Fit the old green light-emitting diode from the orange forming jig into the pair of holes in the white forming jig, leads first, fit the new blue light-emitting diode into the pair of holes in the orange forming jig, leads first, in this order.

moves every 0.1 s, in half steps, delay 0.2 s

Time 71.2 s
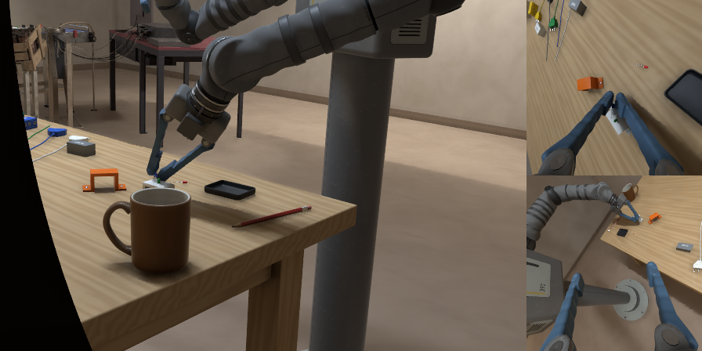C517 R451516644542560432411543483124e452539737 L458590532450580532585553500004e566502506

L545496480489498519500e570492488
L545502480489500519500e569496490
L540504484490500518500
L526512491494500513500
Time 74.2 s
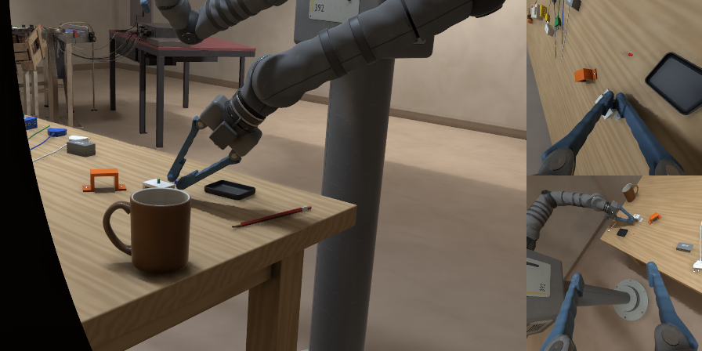C517 R451516644542560432411543483124e452539737 L467592527437574523576565495004e580502504

hold
hold
hold
hold
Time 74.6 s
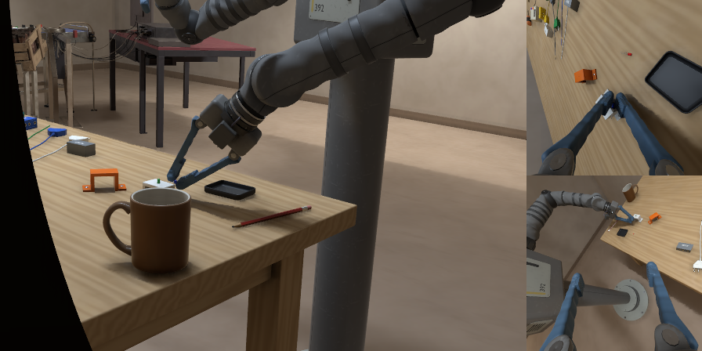C517 R451516644542560432411543483124e452539737 L467592527438575523575565493004e580502504

L500500500
L500498503
L502498504501498496500
L502498507504498493500
hold
L500500506501498496500
L500502503
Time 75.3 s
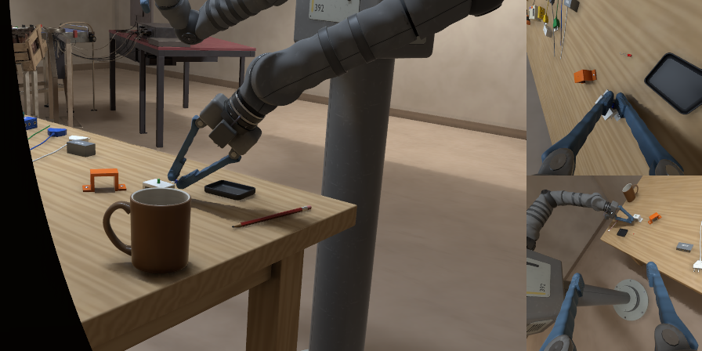C517 R451516644542560432411543483124e452539737 L467592528439575523577564494004e579501504

hold
hold
L500502500
hold
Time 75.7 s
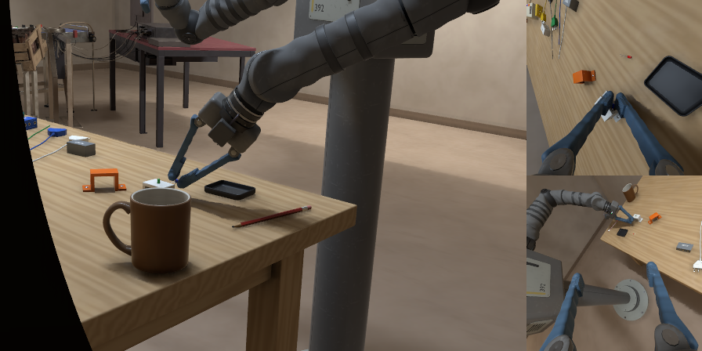C517 R451516644542560432411543483124e452539737 L467592529440576523578563495004e579501504

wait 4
L500500500503500500500
L498500499
L498500499
L497500500500500500500
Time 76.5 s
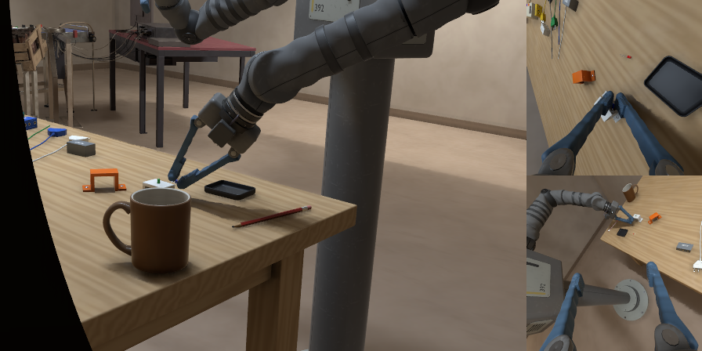C517 R451516644542560432411543483124e452539737 L467592529440576524578563496004e579501504

hold
hold
hold
hold
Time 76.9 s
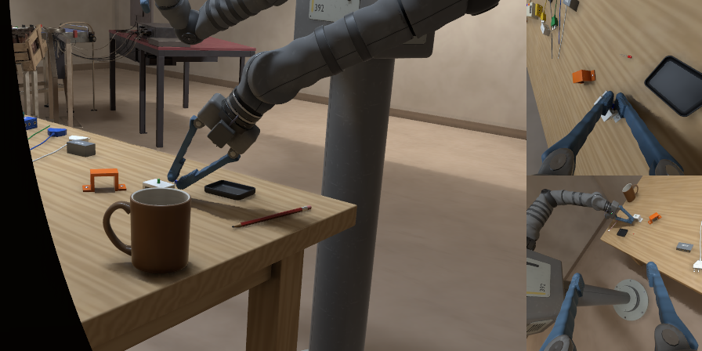C517 R451516644542560432411543483124e452539737 L467592529440576524578563496004e578501504

hold
L499500502500502500500
L500500500500504500500
L500500500
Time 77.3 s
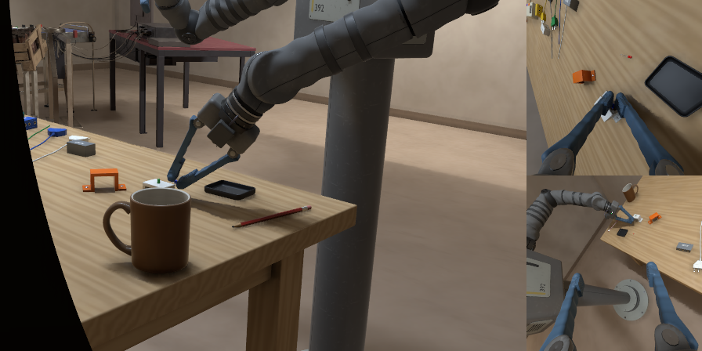C517 R451516644542560432411543483124e452539737 L467592529440576524578563496004e578501504

L500500500500506500500
hold
L500500500
hold
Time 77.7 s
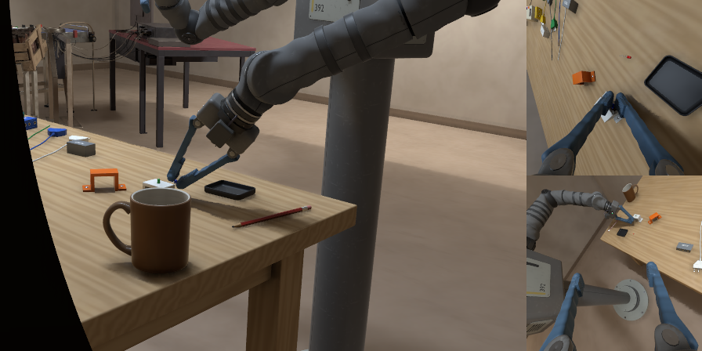C517 R451516644542560432411543483124e452539737 L467592529441576525578563494004e578501504

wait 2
L502500501
hold
L503498500
L501496498
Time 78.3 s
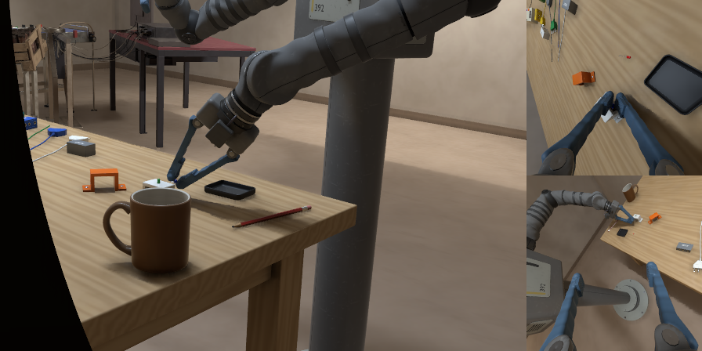C517 R451516644542560432411543483124e452539737 L467592529441576526578563493004e578502504

L503492497
L503490497
L502488491
L502488486
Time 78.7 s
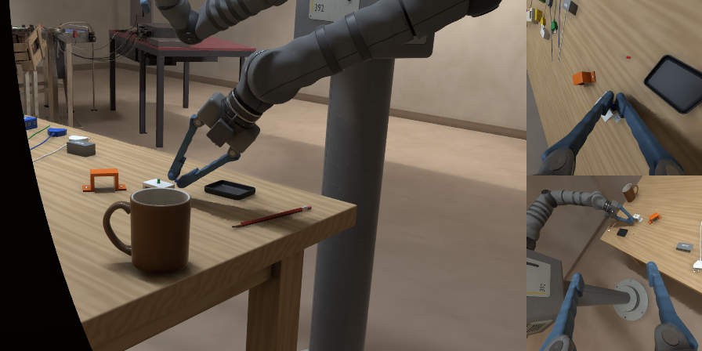C517 R451516644542560432411543483124e452539737 L468591529441576526578563493004e579502504

L500490484
hold
hold
L500500500
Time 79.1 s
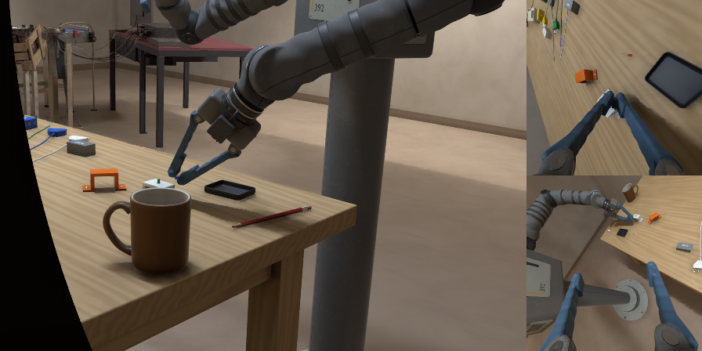C517 R451516644542560432411543483124e452539737 L468590527441576526578563493004e580501504

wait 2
L493492502500496497500
L486486504498494493500
L470486508499488486500
L456494512500482479500e423462511
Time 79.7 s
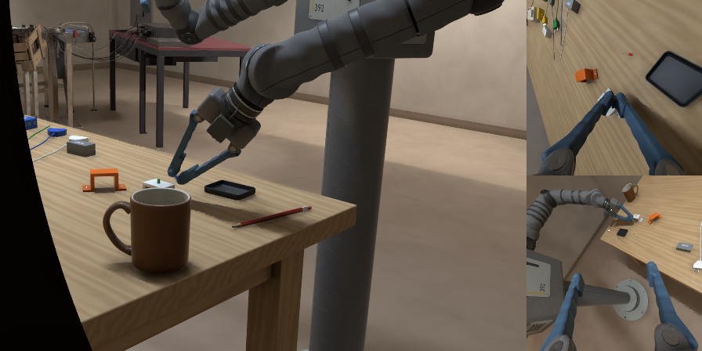C517 R451516644542560432411543483124e452539737 L467589527441577525578562494004e580501504

L443500515502476473500e399460517
L438502518502474470500e387460526
L439500517502474470500
L442502517500474472500
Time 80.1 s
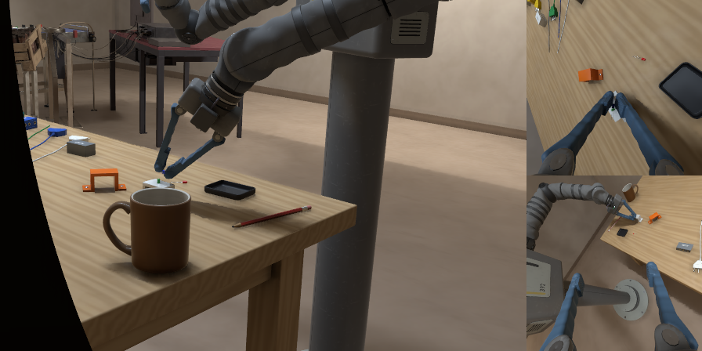C517 R451516644542561432411543483124e452539737 L461588529448583520585553502004e570496505

L453508513501480477500
L467518511499484483500
L482524506
L493524505500496494500
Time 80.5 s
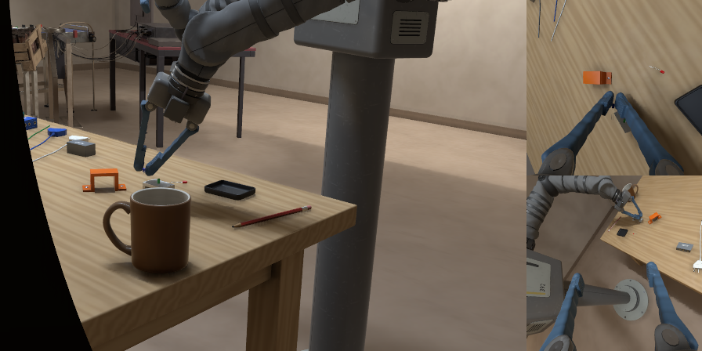C517 R451516644542561432411543483124e452539737 L452589531458590515591540514004e554492510

L499518502
hold
hold
hold
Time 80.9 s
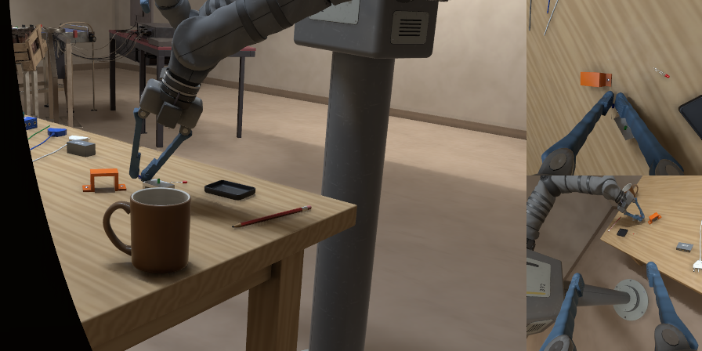C517 R451516644542560432411543483124e452539737 L450592532461591514592537516004e549493513

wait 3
L500500500500498500500
L500500500500496500500
L500500500502494501500
L500500500502494501500
hold
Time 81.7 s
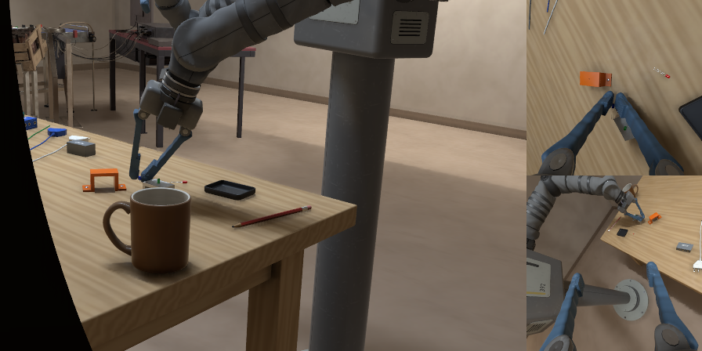C517 R451516644542560432411543483124e452539737 L450592532461591513591537517004e548493513

hold
hold
hold
hold
L495490503
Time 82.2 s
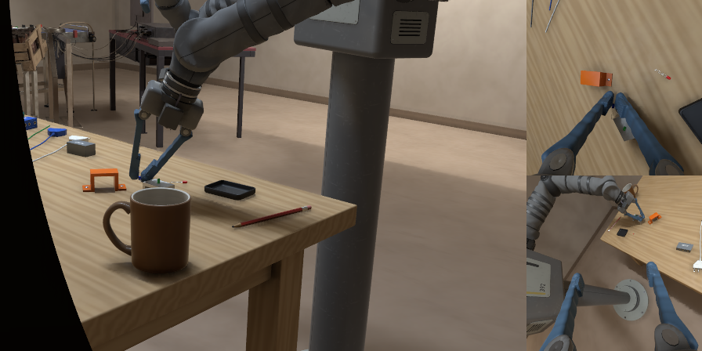C517 R451516644542560432411543483124e452539737 L450592532460591513591537519004e549493512

L488482508
L482472516501506496500
L479470522502512491500
L479478525503522484500
L478486526504528480500
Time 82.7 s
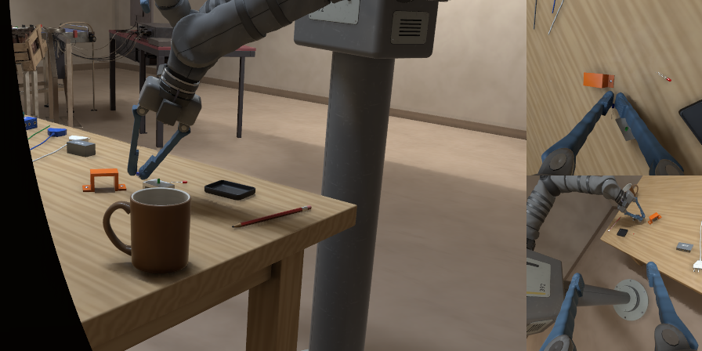C517 R451516644542560432411543483124e452539737 L449590533460591513591537519004e548492513

L480494527506534477500
L478498529506538474500
L480498530509540474500
L480498530506540474500
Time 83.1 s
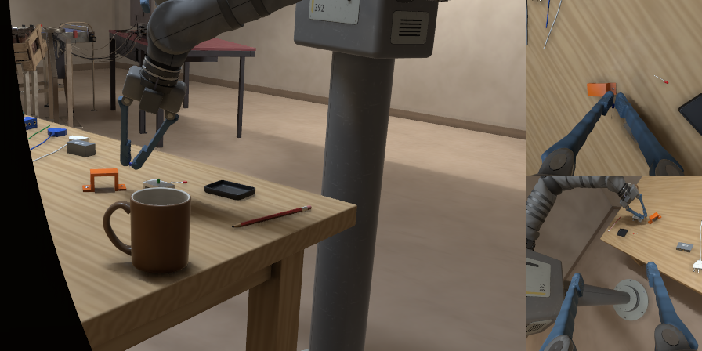C517 R451516644542560432411543483124e452539737 L446587536472594519596527507004e540492517

L481498529508538475500
L480496527506536477500
L482500524505532478500
L485502521505528481500
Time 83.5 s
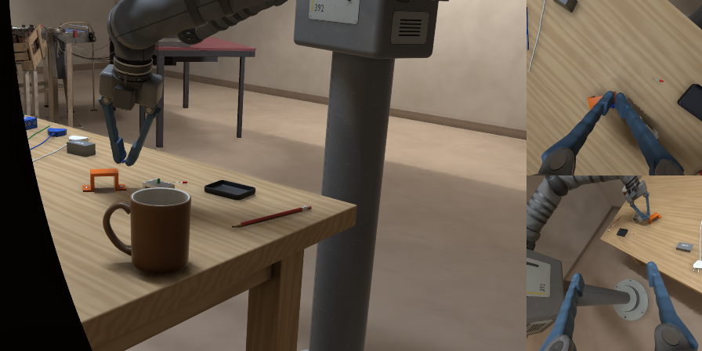C517 R451516644542561432411542483124e452539737 L443587541490596528598514487004e527495527

L490510515503518487500
L495518509
L497518503500504497500
hold
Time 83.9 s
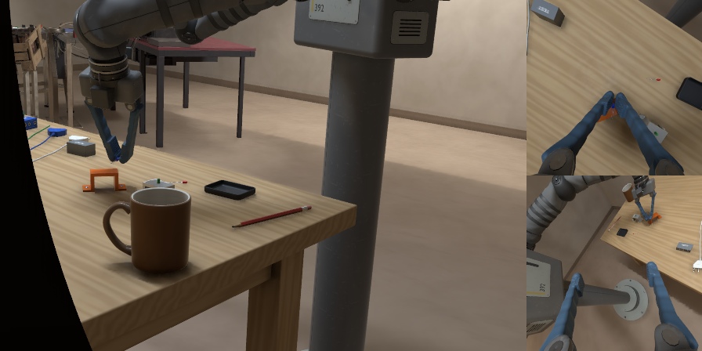C517 R451516644542561432411542483124e452539737 L440587544505595531596504472004e515501540

hold
hold
hold
L500502500500498500500
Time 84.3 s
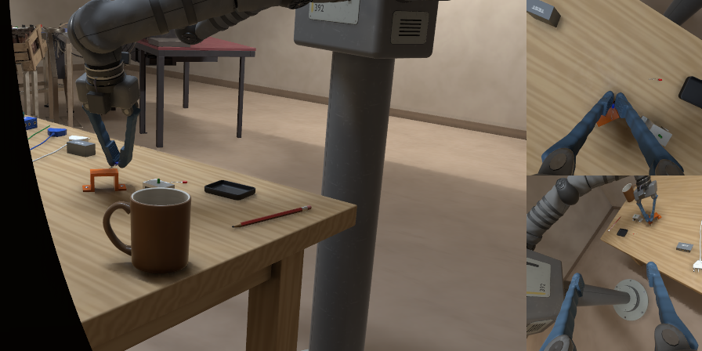C517 R451516644542560432411543483124e452539737 L440590545507595531595503470004e513504543

L500504500500496500500
L499506502
L499506502500494500500
L499506502500494500500
L499506502500494500500
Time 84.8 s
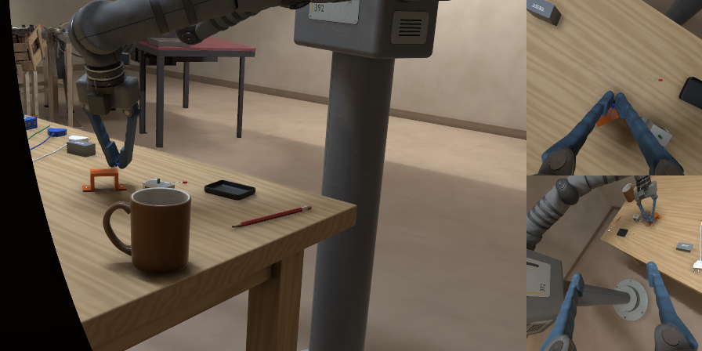C517 R451516644542560432411543483124e452539737 L440590545507595531596503471004e513504543

hold
hold
L500502500
hold
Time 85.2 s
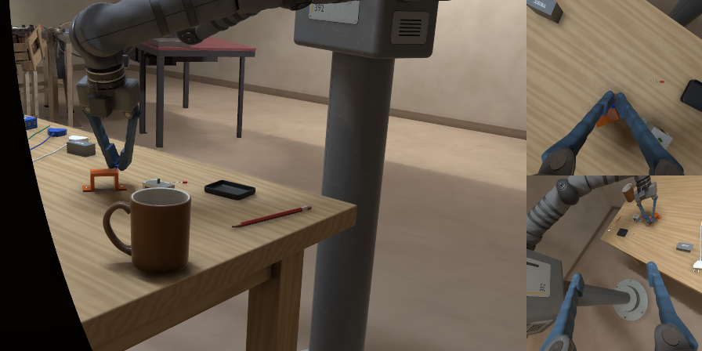C517 R451516644542560432411543483124e452539737 L440591545506595531597502474004e513504543

hold
hold
hold
L500502500500500500508
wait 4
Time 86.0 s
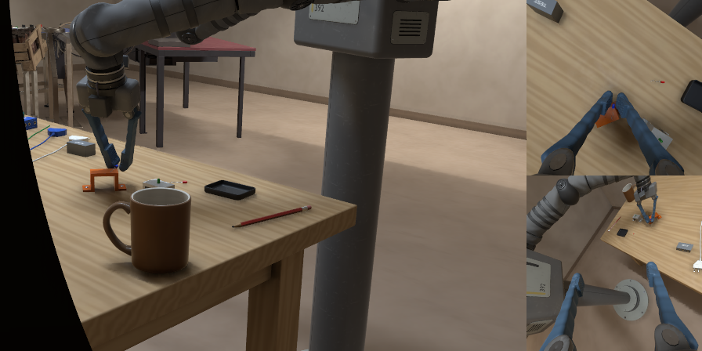C517 R451516644542560432411543483124e452539737 L439591545506595531597503475014e513504543

hold
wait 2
L501492498496498502500
L503488497493498505500
L504486495484496510500
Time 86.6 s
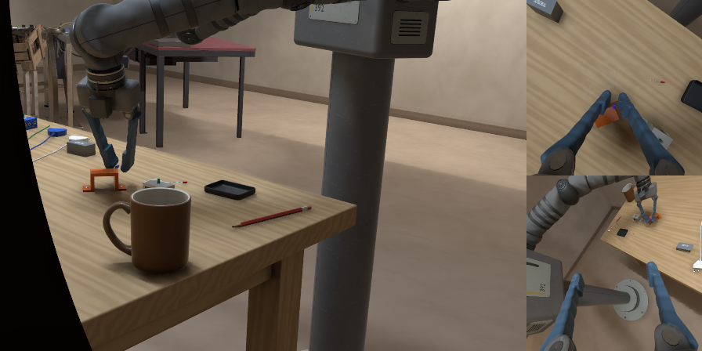C517 R451516644542560432411543483124e452539737 L439591545506595531597503475014e513504543

L501490496475492518500
L498494499464490527500
L497496497456488534500
L497496497452486538500
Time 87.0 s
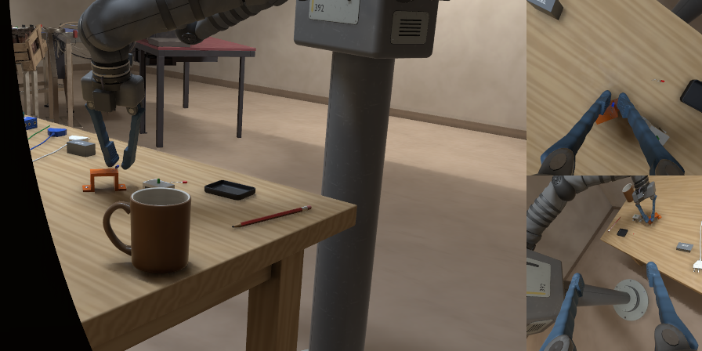C517 R451516644542560432411543483124e452539737 L440590544501597524597505476014e517498537

L497498500448486540500e527436481
L499500502448486540500e515458492
L499502502448486540500e504484498
L496502499451486540500e493502505
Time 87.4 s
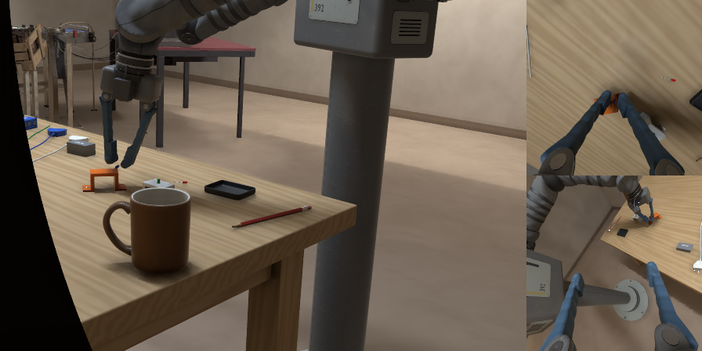C517 R451516644542560432411543483124e452539737 L439590543482598498596517480014e524487530

L493500499452486538500e479506519
L493500499458488535500
L494500500466490529500
L494504500476494519500
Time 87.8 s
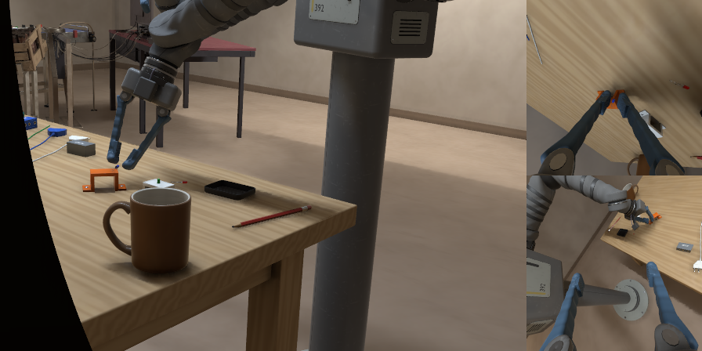C517 R451516644542560432411543483124e452539737 L439590543462586467592533480014e523485532

L494510500
L497514500
L497516500
L499510502499500502500
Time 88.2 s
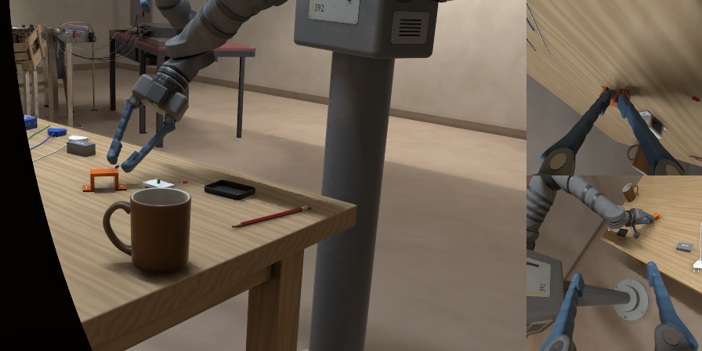C517 R451516644542560432411543483124e452539737 L439591543455577455589540479014e520486535

L499506502
hold
hold
hold
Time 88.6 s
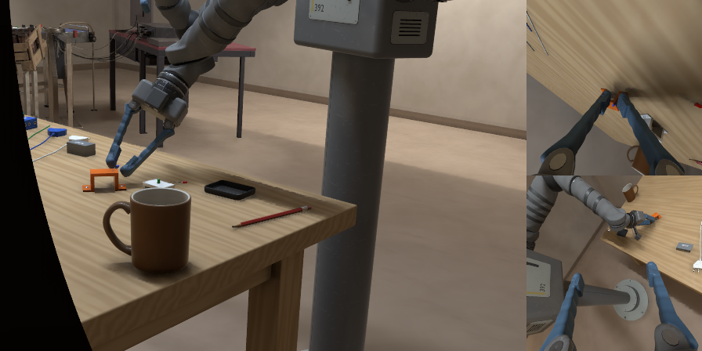C517 R451516644542560432411543483124e452539737 L438593543454576454589540478014e519488535

L501502498
L501502496
hold
hold
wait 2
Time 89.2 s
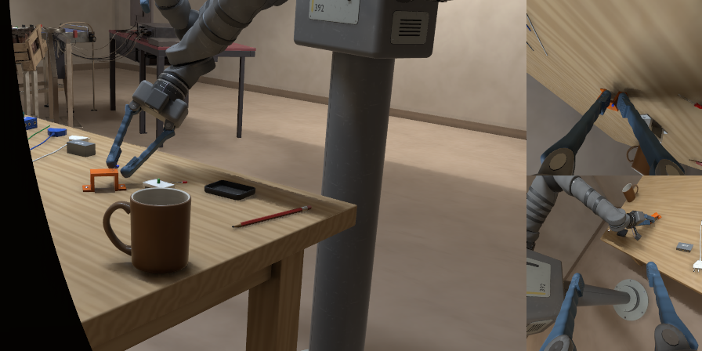C517 R451516644542560432411543483124e452539737 L438593543454576454589540478014e519488535

hold
L500500500497498500500
L499500502494498500500
hold
L499500502496498502500
hold
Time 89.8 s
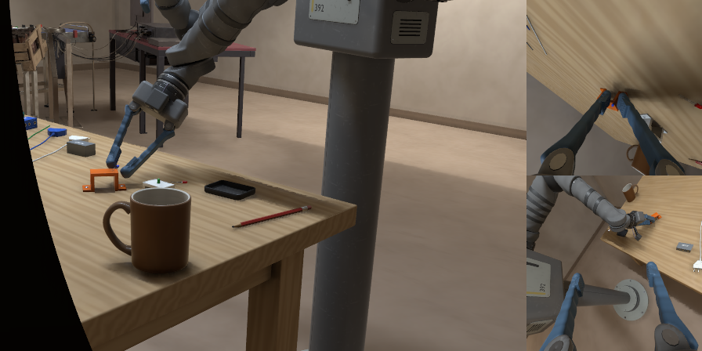C517 R451516644542560432411543483124e452539737 L438593543454575453589540478014e518488536

L500500500
hold
hold
L500500500500500500492
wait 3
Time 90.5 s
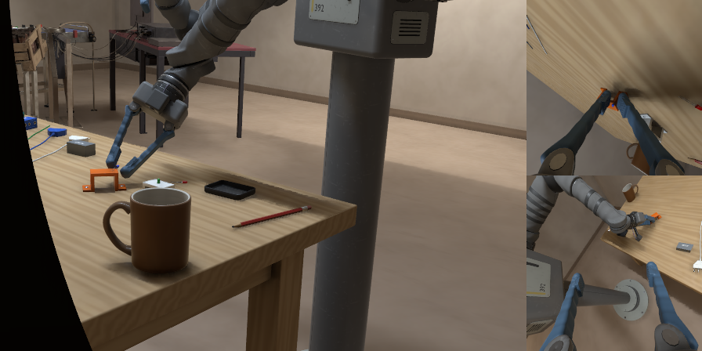C517 R451516644542560432411543483124e452539737 L438593543454575451589541478014e518489537

hold
hold
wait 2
L500488500
L500478500
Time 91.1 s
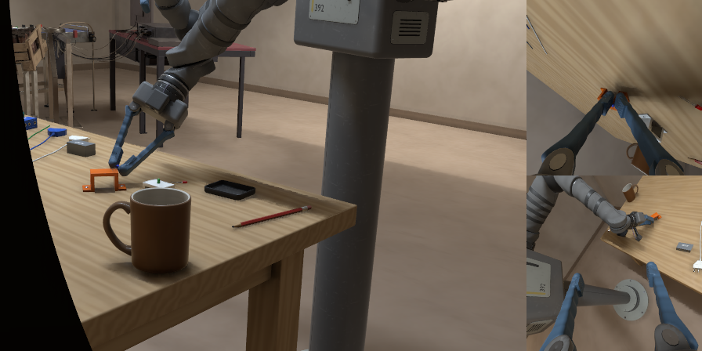C517 R451516644542560432411543483124e452539737 L438593543454575451589541478004e518489537

L500468500
L500468500
hold
hold
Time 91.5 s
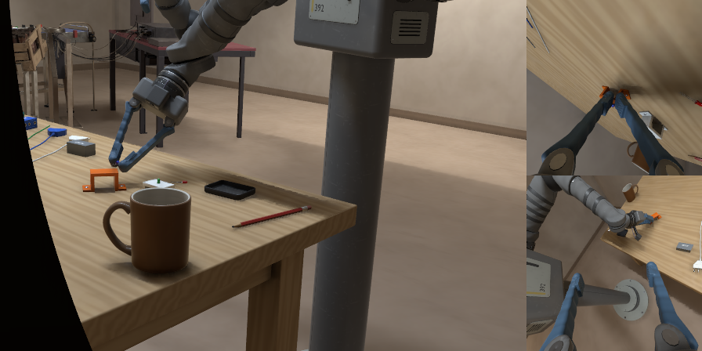C517 R451516644542560432411543483124e452539737 L438590543454575452589541478004e518487536

L501496498
hold
hold
L500500500
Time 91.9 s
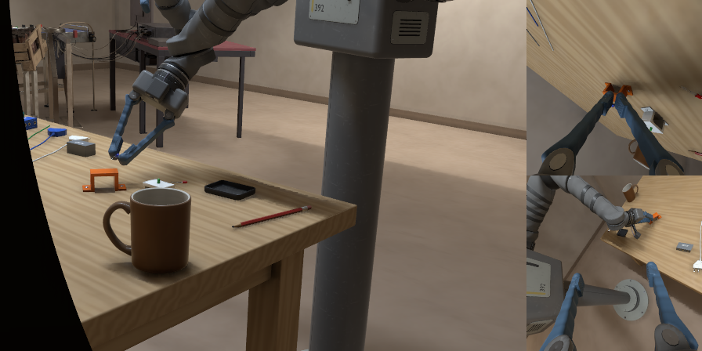C517 R451516644542560432411543483124e452539737 L438588543454575452589541478004e519485536

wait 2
L500484500503500500500
L498468499508500499500
L497466497522496502500
L495478496537494502500
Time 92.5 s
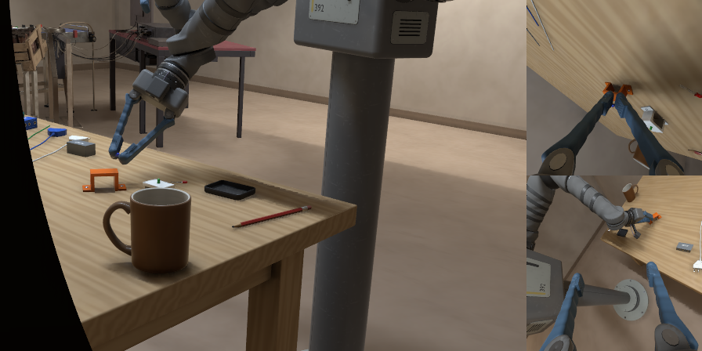C517 R451516644542560432411543483124e452539737 L438587543454575452589541479004e519484536

L494490495550492506500
L491494495560492506500
L491494495565492507500
L490492494567490507500
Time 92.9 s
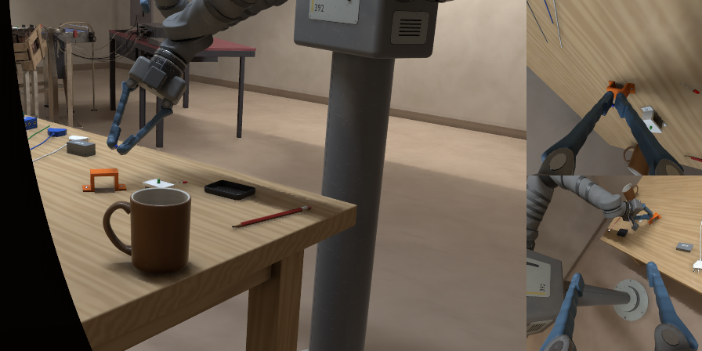C517 R451516644542560432411543483124e452539737 L438583542455582466589545490004e525483529

L491492492569490505500
L490492494569490505500
L490492494568490502500
L490492494567490501500
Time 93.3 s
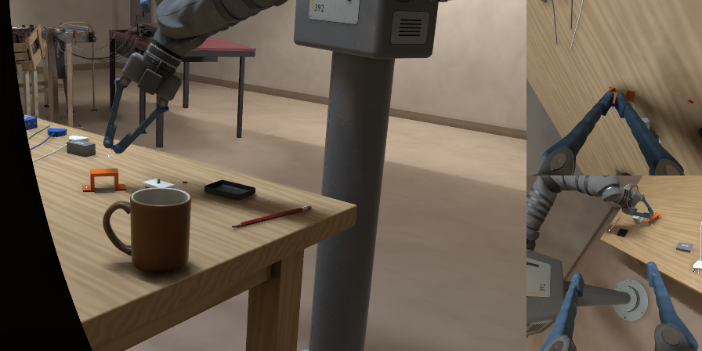C517 R451516644542560432411543483124e452539737 L436582542454588494588547512004e537489519

L491490492567490498500
L492490494568490497500
L492490494569490495500
L491490495568492494500
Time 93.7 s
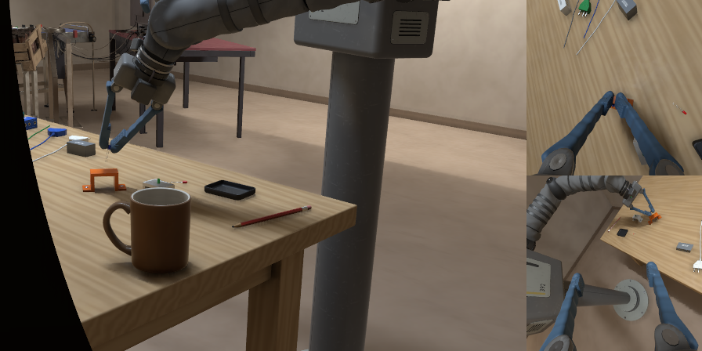C517 R451516644542560432411543483124e452539737 L435581540453585523586538533004e544499515

L491490495568492494500
L491490495565494494500
L494490495558494493500
L493494496549496494500
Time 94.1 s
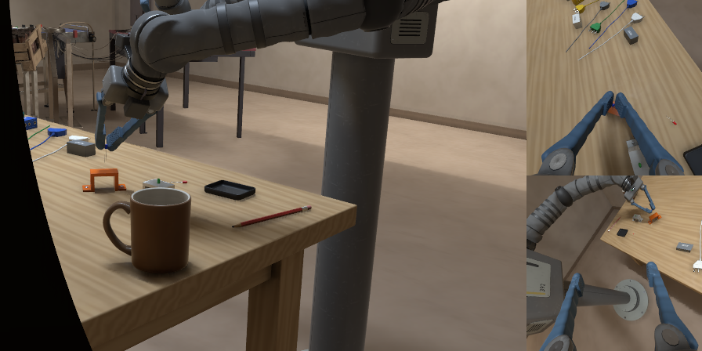C517 R451516644542560432411542483124e452539737 L434580539455574550585520548004e544510516

L496504499532496496500
L497516500520498498500
L499518502
hold
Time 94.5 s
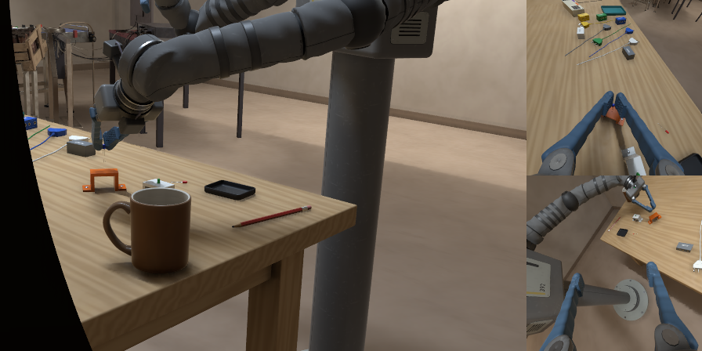C517 R451516644542560432411543483124e452539737 L433579539456560566585504553004e538517521

L500506500
hold
hold
hold
L498502499500496500500
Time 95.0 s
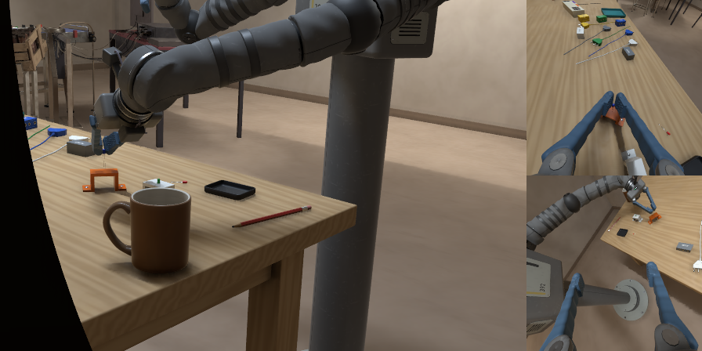C517 R451516644542560432411543483124e452539737 L433581539455559568584503553004e537520523

L497504497499492502500
L498506496499490502500
L500506497499492502500
hold
L500502500500496500500
